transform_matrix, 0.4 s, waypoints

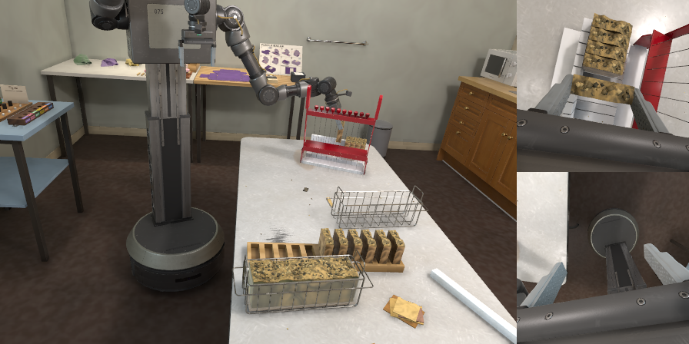R 312 45 494, 0 0 -100, 0 -100 0, 110. L 328 777 195, 31 36 -88, 76 -65 0, 78. Base. Camera 1710 -337 750, -81 39 -44, 41 91 7
right matrix: 1.000 0.001 0.000 0.312 0.001 -1.000 -0.001 0.045 0.000 0.001 -1.000 0.494; gripper: 0.110
left matrix: 0.572 0.760 0.310 0.328 0.670 -0.650 0.357 0.777 0.473 0.003 -0.881 0.195; gripper: 0.078
base: 0.000 0.000 0.000

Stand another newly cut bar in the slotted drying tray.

right matrix: 1.000 0.001 0.001 0.313 0.001 -1.000 0.000 0.044 0.001 0.000 -1.000 0.494
left matrix: 0.244 0.961 0.133 0.227 0.842 -0.278 0.462 0.650 0.481 0.000 -0.877 0.211; gripper: 0.066
